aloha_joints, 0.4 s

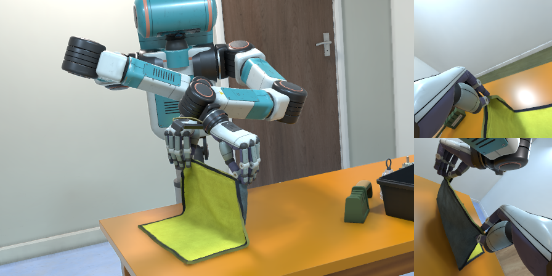R joints 110 11 -113 121 -126 102 -46, 479 6 151, 23 -10 -97, 89 -38 25, 0, tips 16 42 122, 22 54 121, 3 49 124, -12 48 119, -28 50 106. L joints 77 19 -67 80 19 -104 87, 687 135 153, 14 13 -98, -69 -70 -19, 0, tips 15 -43 122, 22 -53 121, 4 -49 123, -12 -48 120, -28 -50 106. Torso joints 314. Camera 1951 50 507, -98 1 -20, 3 99 -10
[1.337, 0.340, -1.164, 1.395, 0.330, -1.823, 1.527, 0.00, 0.015, -0.043, 0.122, 0.022, -0.053, 0.121, 0.004, -0.049, 0.123, -0.012, -0.048, 0.120, -0.028, -0.050, 0.106, 1.923, 0.193, -1.968, 2.109, -2.200, 1.780, -0.803, 0.00, 0.016, 0.042, 0.122, 0.022, 0.054, 0.121, 0.003, 0.049, 0.124, -0.012, 0.048, 0.119, -0.028, 0.050, 0.106, 0.314]

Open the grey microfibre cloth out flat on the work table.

[1.190, 0.470, -1.108, 1.486, 0.344, -1.867, 1.659, 0.00, 0.022, -0.082, 0.095, 0.019, -0.032, 0.110, 0.005, -0.036, 0.116, -0.012, -0.048, 0.120, -0.028, -0.050, 0.106, 1.743, -0.028, -1.985, 1.980, -2.244, 1.877, -0.677, 0.00, 0.022, 0.081, 0.096, 0.019, 0.032, 0.110, 0.006, 0.035, 0.116, -0.012, 0.048, 0.119, -0.028, 0.051, 0.106, 0.314]
